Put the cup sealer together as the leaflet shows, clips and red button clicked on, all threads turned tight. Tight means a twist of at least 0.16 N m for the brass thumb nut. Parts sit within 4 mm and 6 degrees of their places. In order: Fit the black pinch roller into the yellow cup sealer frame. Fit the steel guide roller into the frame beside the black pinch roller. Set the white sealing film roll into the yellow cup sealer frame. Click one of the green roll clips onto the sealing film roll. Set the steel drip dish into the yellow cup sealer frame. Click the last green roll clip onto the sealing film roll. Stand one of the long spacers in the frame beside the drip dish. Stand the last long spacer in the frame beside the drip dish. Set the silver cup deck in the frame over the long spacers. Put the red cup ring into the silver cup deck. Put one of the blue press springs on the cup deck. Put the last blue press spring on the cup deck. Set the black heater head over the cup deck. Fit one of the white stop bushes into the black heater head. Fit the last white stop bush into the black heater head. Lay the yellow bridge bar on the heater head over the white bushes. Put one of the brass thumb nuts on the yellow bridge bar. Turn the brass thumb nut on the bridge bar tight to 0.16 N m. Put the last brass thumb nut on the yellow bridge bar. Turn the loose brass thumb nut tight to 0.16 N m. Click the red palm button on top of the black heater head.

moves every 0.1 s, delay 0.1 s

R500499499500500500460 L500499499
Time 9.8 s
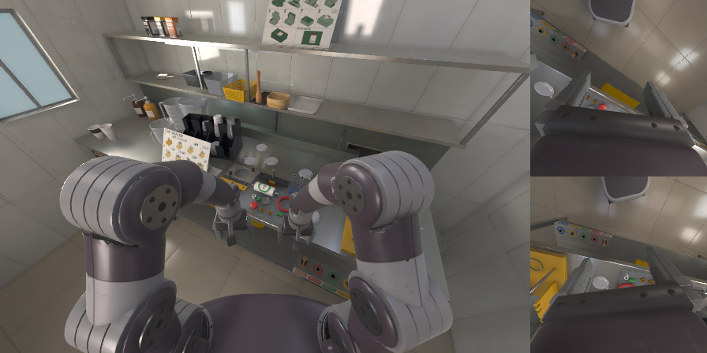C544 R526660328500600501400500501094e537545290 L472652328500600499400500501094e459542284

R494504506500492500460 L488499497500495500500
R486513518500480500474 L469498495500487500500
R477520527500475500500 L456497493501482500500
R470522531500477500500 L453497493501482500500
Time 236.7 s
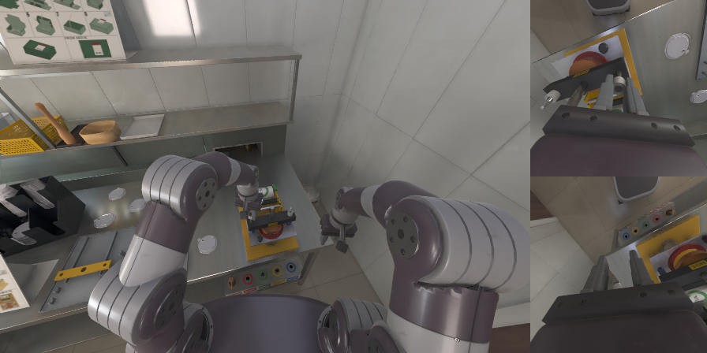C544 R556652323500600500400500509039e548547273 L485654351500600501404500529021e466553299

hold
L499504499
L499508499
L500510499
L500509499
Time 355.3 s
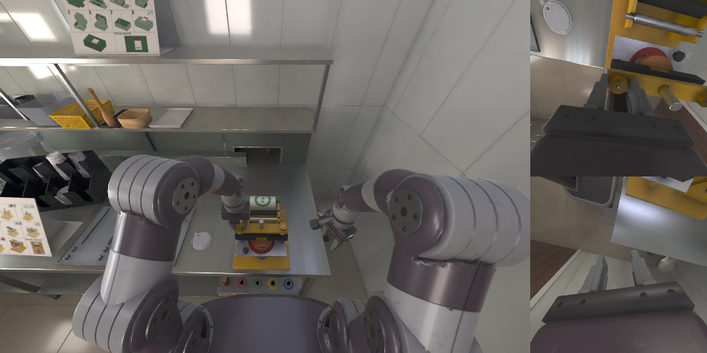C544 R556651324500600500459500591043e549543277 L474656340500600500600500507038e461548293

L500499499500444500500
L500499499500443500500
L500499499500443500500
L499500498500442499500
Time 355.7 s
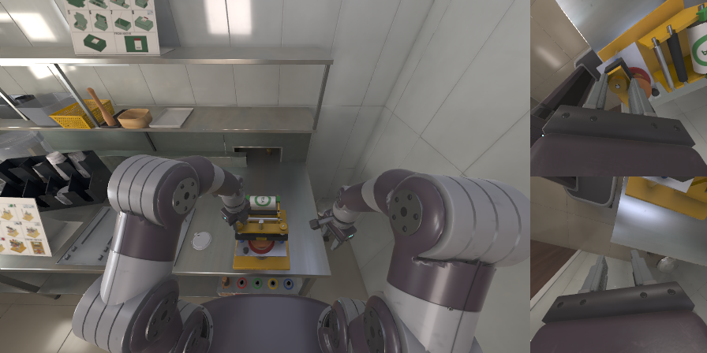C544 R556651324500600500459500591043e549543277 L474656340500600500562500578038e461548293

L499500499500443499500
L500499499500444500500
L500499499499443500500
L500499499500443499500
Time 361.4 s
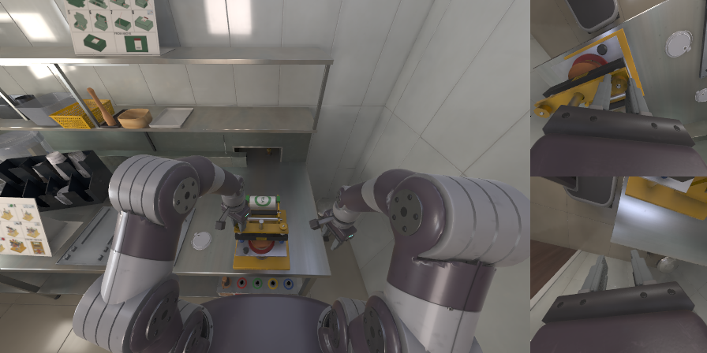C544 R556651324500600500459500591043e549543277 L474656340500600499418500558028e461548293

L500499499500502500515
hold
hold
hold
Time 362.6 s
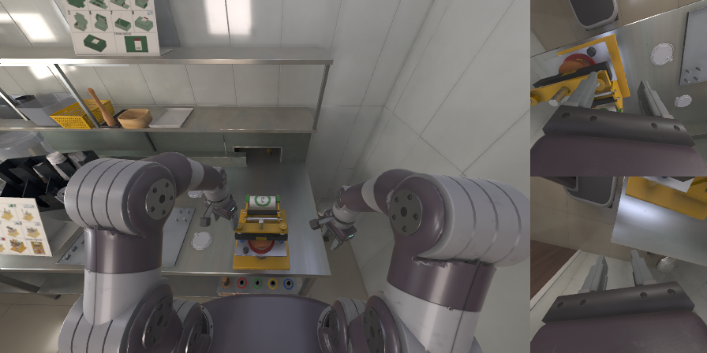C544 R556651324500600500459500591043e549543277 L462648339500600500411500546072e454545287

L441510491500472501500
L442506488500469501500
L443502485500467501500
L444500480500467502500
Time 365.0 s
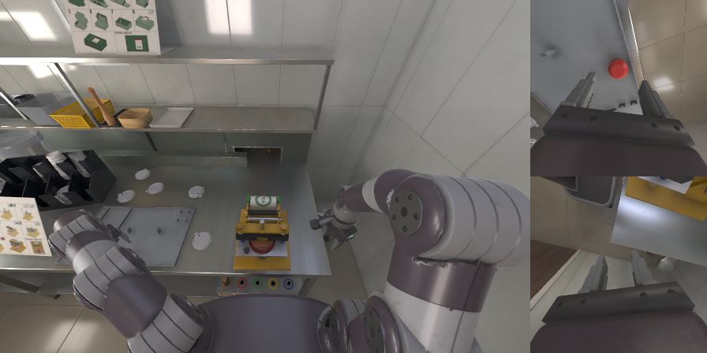C544 R557651324500600500459500591043e550543277 L338697336500600500448500414076e388604303

hold
hold
hold
hold
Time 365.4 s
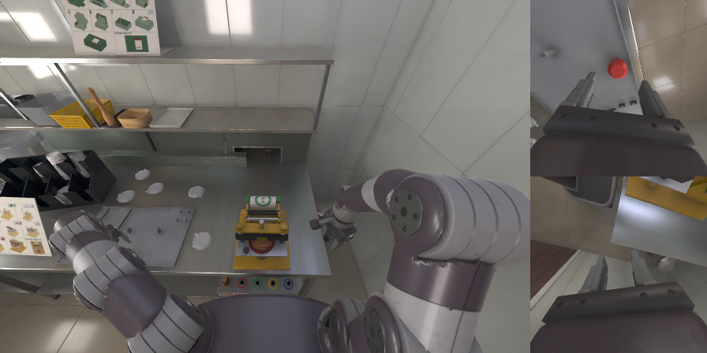C544 R556651324500600500459500591043e550543277 L338697336500600500448500414076e388604303

hold
L502498500
L503498500
L502498499
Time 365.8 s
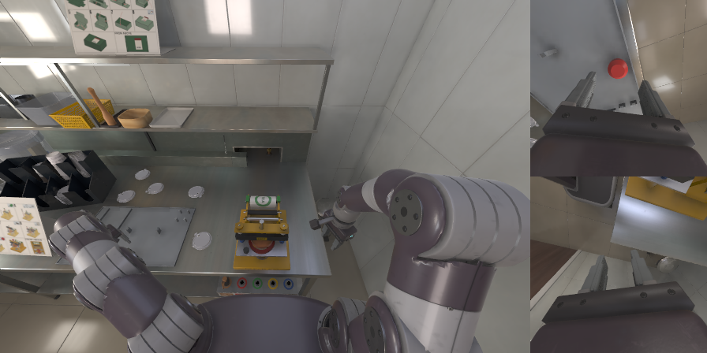C544 R557651324500600500459500591043e550543277 L338697336500600500448500414076e388604303

hold
hold
hold
L500520500500500500486
L499541501
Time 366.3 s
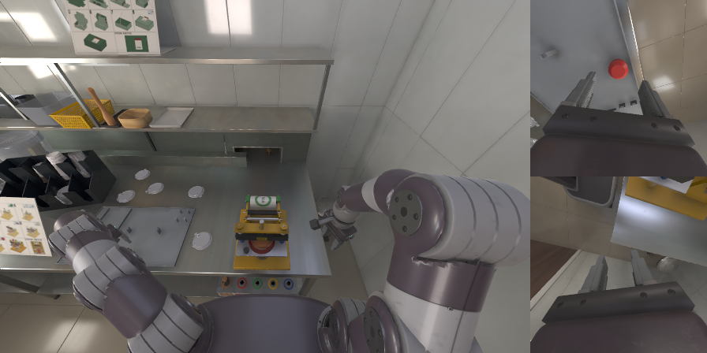C544 R557651324500600500459500591043e550543277 L338697336500600500448500414076e388603303

L500545500
L500535500
L501524499
L501515499
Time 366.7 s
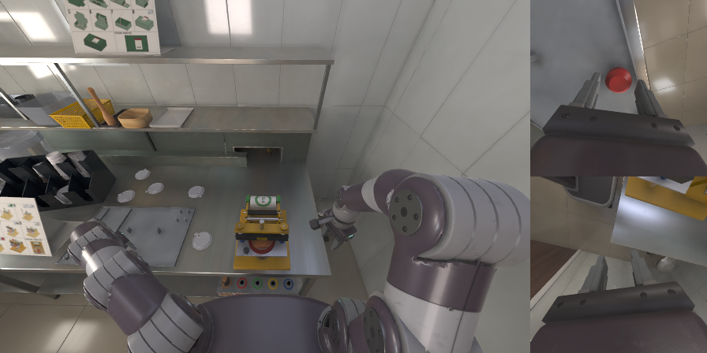C544 R557651324500600500459500591043e550543277 L338714336501600499448500414062e387619304

L501507499
hold
hold
L501498499500500500460
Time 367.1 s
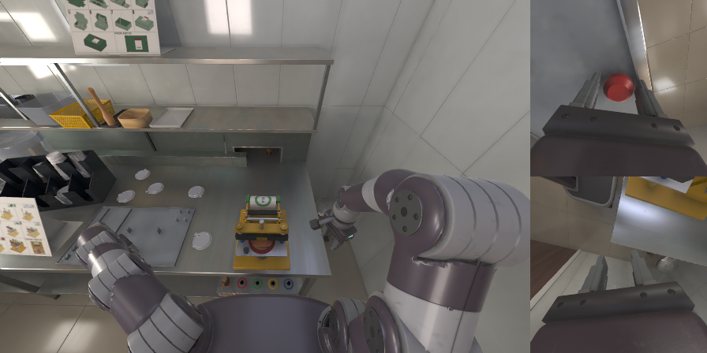C544 R557651324500600500459500591043e550543277 L338718336500600500448500414062e387624304

L501498499500500500460
L501498499500500500460
L501498499501500500490
L501498499501500500490
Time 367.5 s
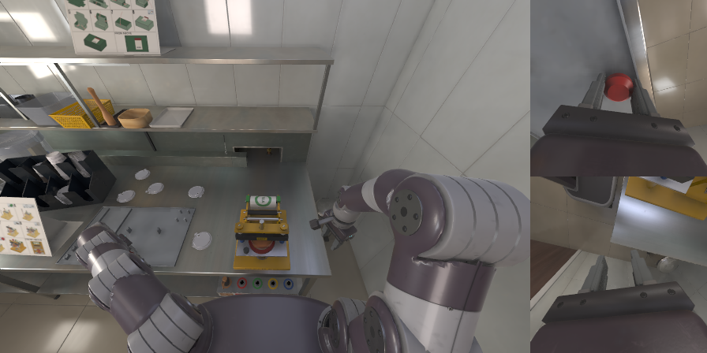C544 R557651324500600500459500591043e550543277 L338718336500600499448500414046e387624304

L501498499500500500490
L501499499
hold
hold
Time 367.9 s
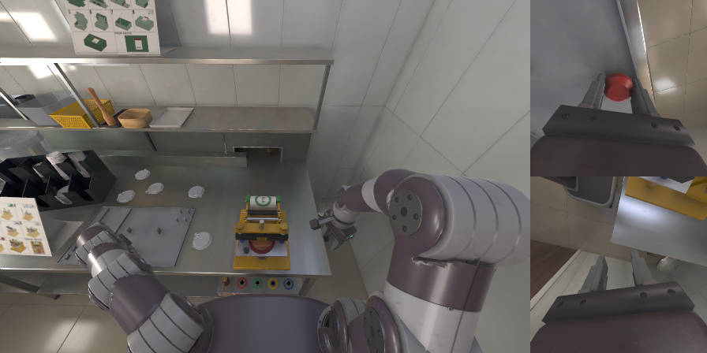C544 R557651324500600500459500591043e550543277 L338718336500600500448500414046e387624304

hold
hold
L501485499
L502471499
L513461497500502500500
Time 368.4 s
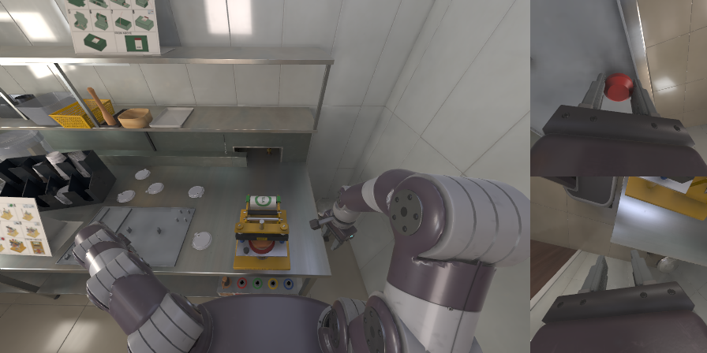C544 R557651324500600500459500591043e550543277 L338714336500600500448500414046e387622304

L526459495500505500500
L542464493500507500500
L554472491499509499500
L559477490499510499500
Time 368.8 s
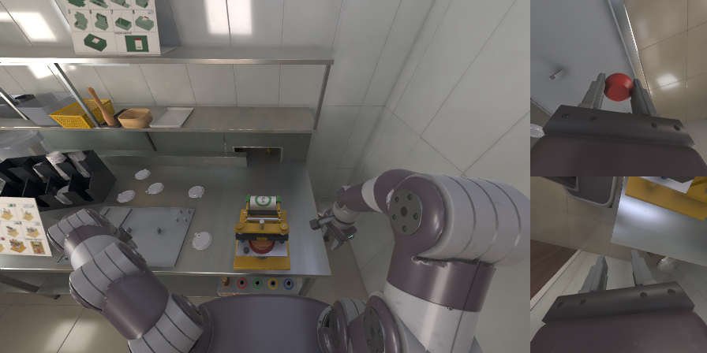C544 R557651324500600500459500591043e550543277 L350700334499600501442500419046e391598304

L561478489499510499500
L561478489499510498500
L560477490499511498500
L560478490500511499500
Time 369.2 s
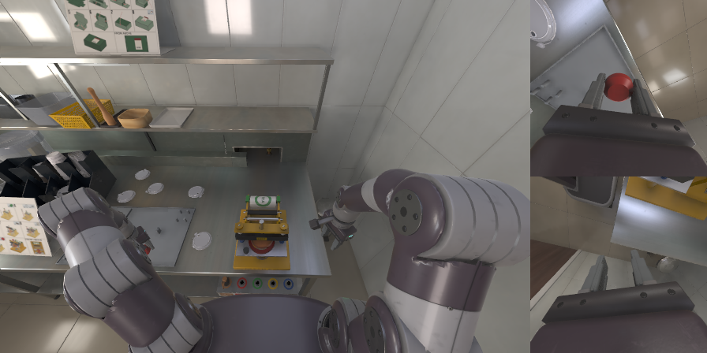C544 R556651324500600500459500591043e549543277 L375690330499600500430500428046e404578303

L561478489500511499500
L561478489499510499500
L560479492499511499500
L560481502500517499500
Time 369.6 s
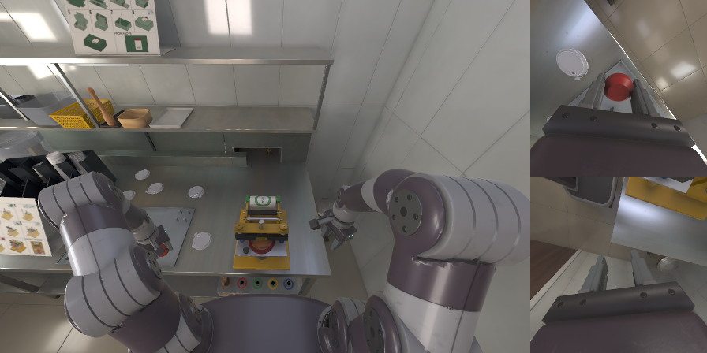C544 R556651324500600500459500591043e549543277 L399681326499600500420499440046e419564300

L559483512500523498500
L555479518499525498500
L553472519499526498500
L552467516500526499500
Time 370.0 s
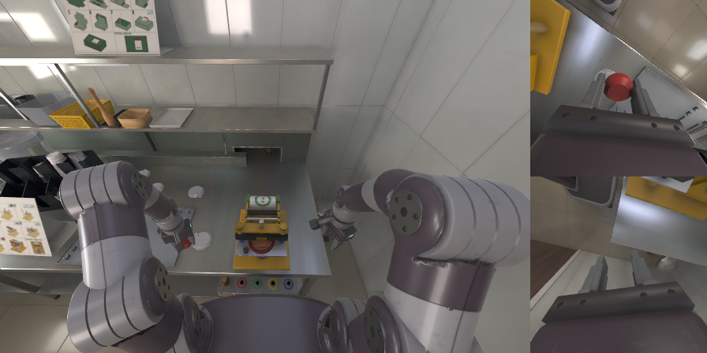C544 R556651324500600500459500591043e549543277 L423672332499600499405499469046e435556298

L553465512500526499500
L554464509500526499500
L554465507499525498500
L553466506499522498500
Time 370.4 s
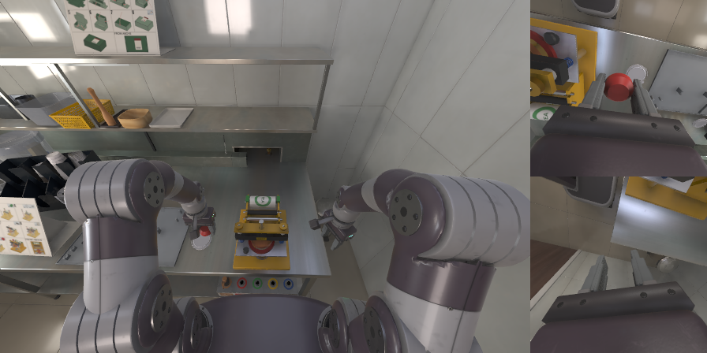C544 R556651324500600500459500591043e549543277 L445658337499600500400499506046e448549292

L553467506500521499500
L554467505500521499500
L555467505500521499500
L554472504499518499500
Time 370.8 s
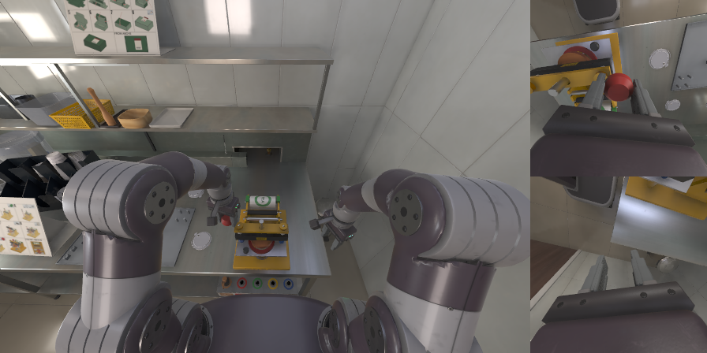C544 R556651324500600500459500591043e549543277 L468644340499600500407499537046e456544286

L553478502499514499500
L552488499500508498500
L547497496500503498500
L531501496
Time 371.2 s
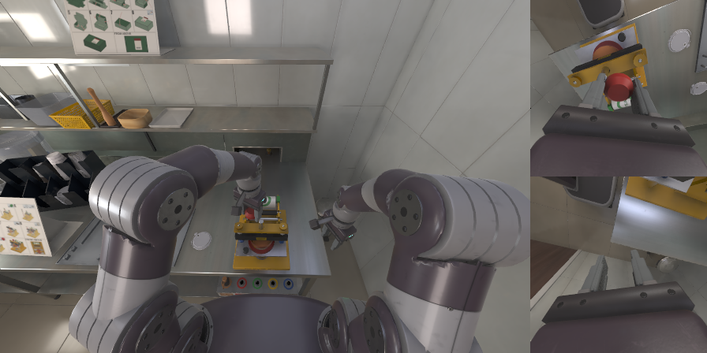C544 R556651324500600500459500591043e549543277 L489637340499600500414499552046e463544286

L514501498
L504500499
hold
hold
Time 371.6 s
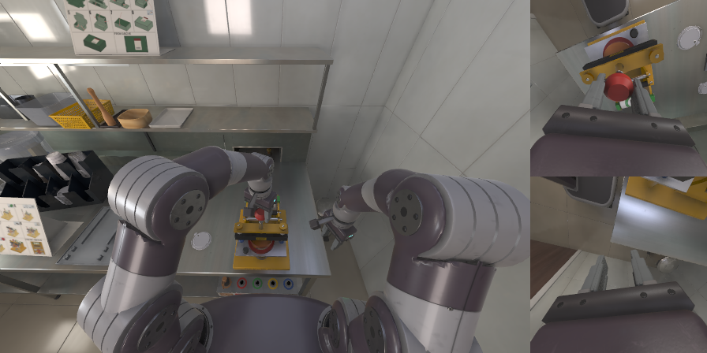C544 R556651324500600500459500591043e549543277 L495637340500600500414500552046e466545287

L500499499
hold
hold
hold
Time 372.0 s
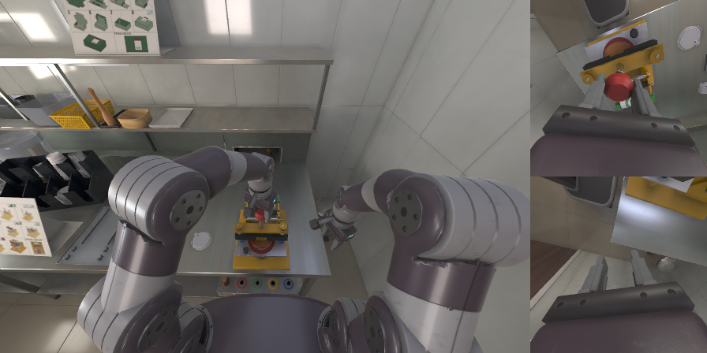C544 R556651324500600500459500591043e549543277 L495637340500600500414500552046e466545287

hold
L498500499
L497500499
hold
hold
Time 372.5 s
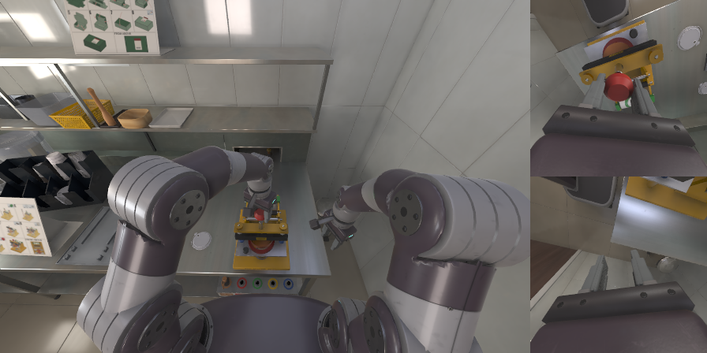C544 R556651324500600500459500591043e549543277 L495637340500600500414500552046e466545287

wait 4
L500508498501500500500
L500516498
L500515499501501500500
L500509499
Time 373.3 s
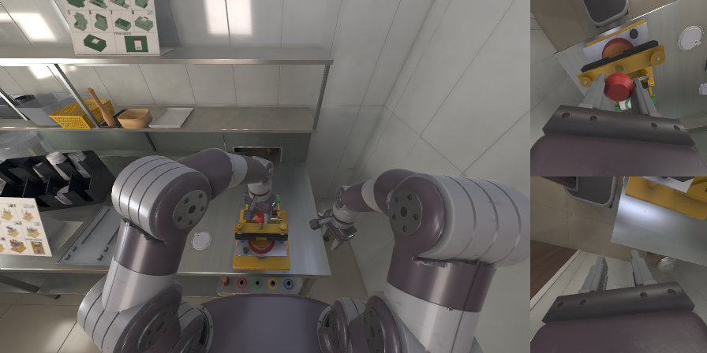C544 R556651324500600500459500591043e549543277 L495641339500600500415500552046e467546288

L499507499
L499506499
L499504499
hold
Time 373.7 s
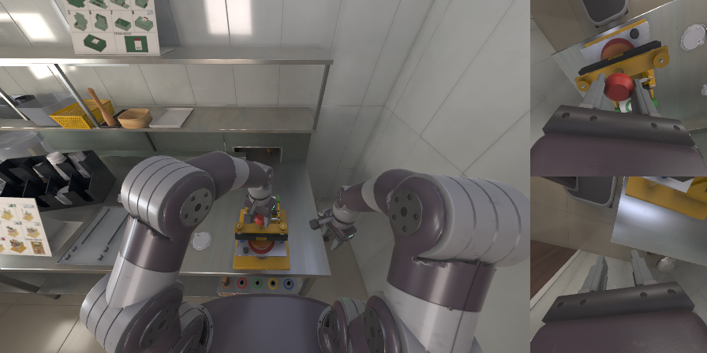C544 R556651324500600500459500591043e549543277 L495645340500600501415500553046e468547290

L500499499
hold
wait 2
L499503499
L499507499
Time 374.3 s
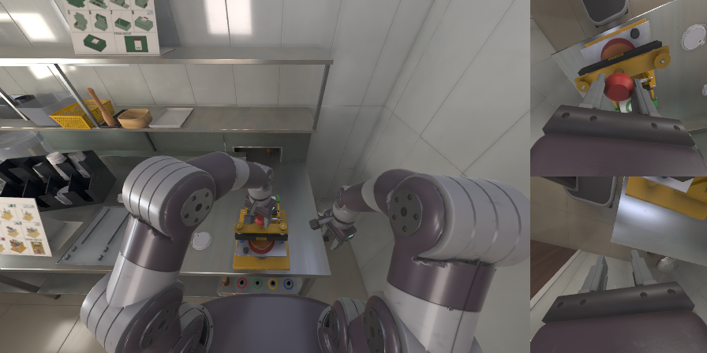C544 R556651324500600500459500591043e549543277 L495645339500600501415500553046e468547289

L500507499
L500508499
L500510499
L499512499
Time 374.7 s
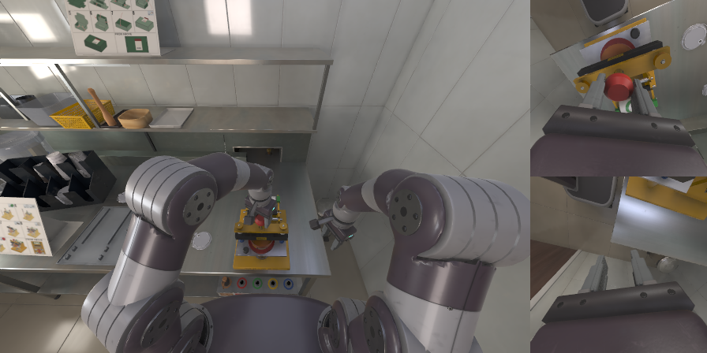C544 R556651324500600500459500591043e549543278 L495646340500600501415499553046e468547291

hold
hold
hold
L500505499
L500500499
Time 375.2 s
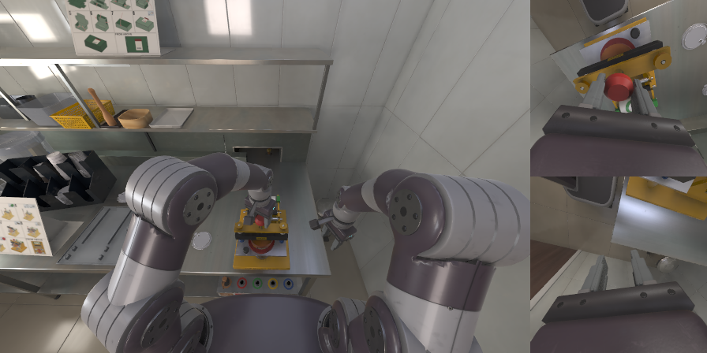C544 R556651324500600500459500591043e549543278 L495646340500600502415499553046e468548291

L500498499
hold
hold
hold
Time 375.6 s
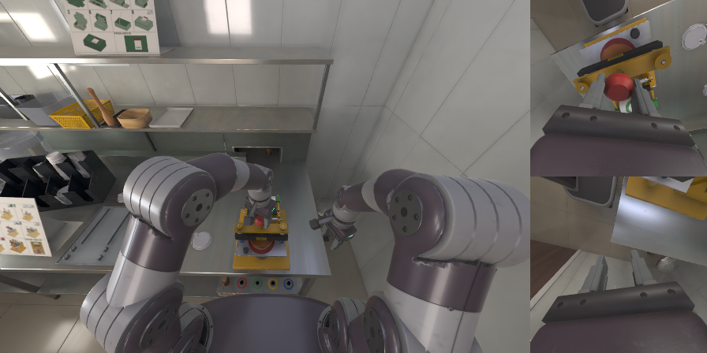C544 R556651324500600500459500591043e549543277 L495646339500600501415499553046e468547290

L500497499
hold
hold
hold
L500499499500500500500
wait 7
L500499499500500500516
hold
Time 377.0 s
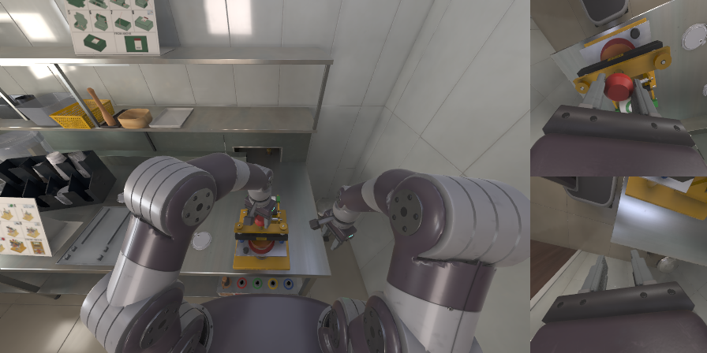C544 R556651324500600500459500591043e549543277 L495646339500600501415500553046e468547290

hold
hold
R499497499 L499496499
R499487499 L499481499
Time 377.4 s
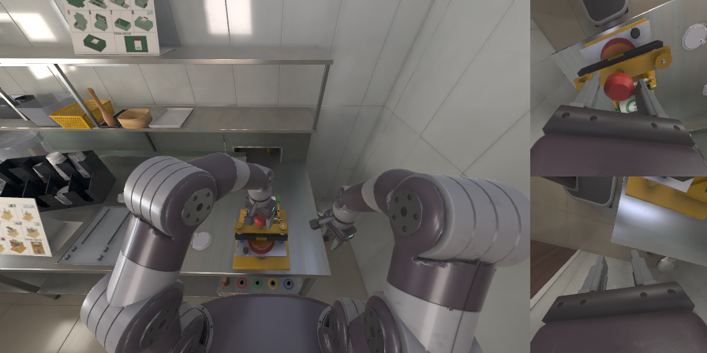C544 R556651324500600500459500591043e549543277 L495646339500600501415500553062e468547290

R499480499e498492489 L496465497501499499500
R499486498 L484456493507496496500
R499495498 L472452489514493494513
L463452486518491492500
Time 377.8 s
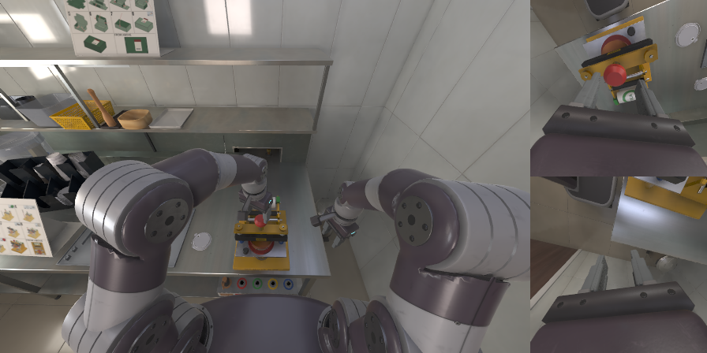C544 R556646324500600500459500591043e548541274 L491632338504600508413499549067e463543281

L463458487518491492500
L477476492511494496500
L493491497
hold
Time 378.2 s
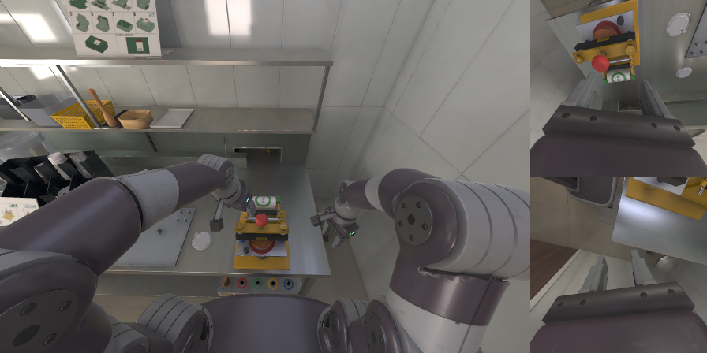C544 R556646324500600500459500591043e549541275 L480618335511595530408498540075e451538258

L501501502
hold
hold
hold
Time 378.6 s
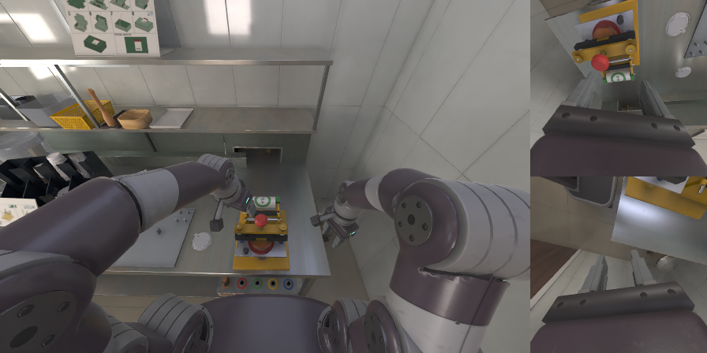C544 R556646324500600500459500591043e548541274 L480618334510595529408498540075e450538257

R499499499
R499499500
hold
hold
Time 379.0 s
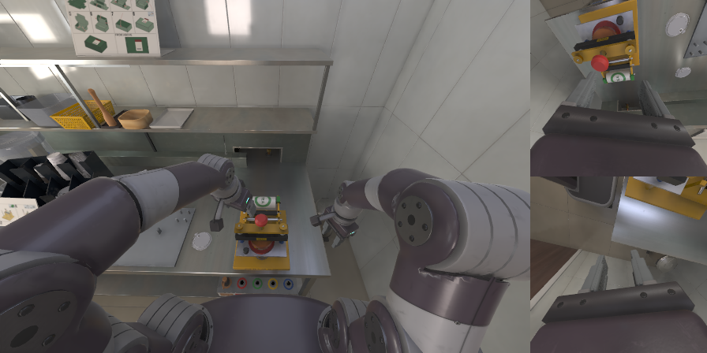C544 R556646324500600500459500591043e548541274 L480618334510595529408498540075e450538257

hold
hold
hold
hold
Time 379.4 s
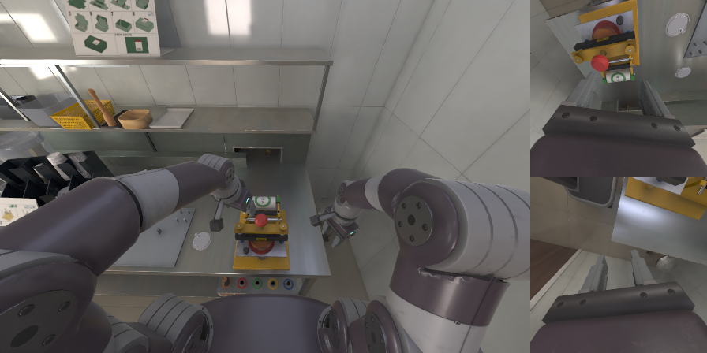C544 R556646324500600500459500591043e548541274 L480618334510595529408498540075e451538257

hold
hold
hold
hold
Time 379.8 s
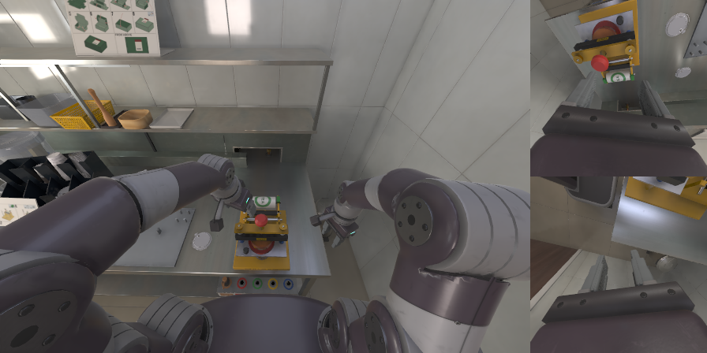C544 R556646324500600500459500591043e548541274 L480618334510595529408498540075e450538257

done
